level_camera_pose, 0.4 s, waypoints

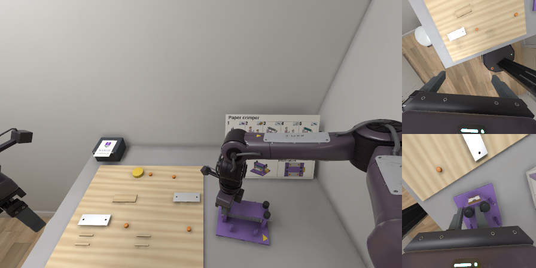R 89 621 346, 0 100 -1, 44 1 90, 28. L -384 386 203, 0 100 0, 89 0 -45, 110. Base. Camera 737, 0 64 77, 100 0 0
R522655336500600499544501590028 L404597301500600500589500455110 B500500500

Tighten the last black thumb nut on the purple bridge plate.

R522655336500600500452500588028
